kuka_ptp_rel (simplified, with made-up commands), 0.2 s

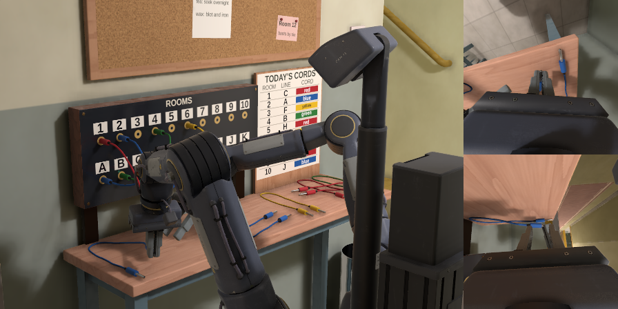R joints -3 33 26 88 18 52 -77, 472 74 71, -3 77 -64, -100 -4 0, 33. L joints -22 12 -4 100 -20 60 2, 453 147 50, 24 -10 -97, 38 93 0, 5. Torso joints 255. Base. Camera -698 1010 630, 70 -68 -24, -70 -72 0

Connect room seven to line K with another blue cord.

L: PTP_REL {A1 2.02, A2 0.32, A3 0.90, A4 -1.30, A5 2.40, A6 0.80, A7 -9.83}
L: GRIP(0.0)
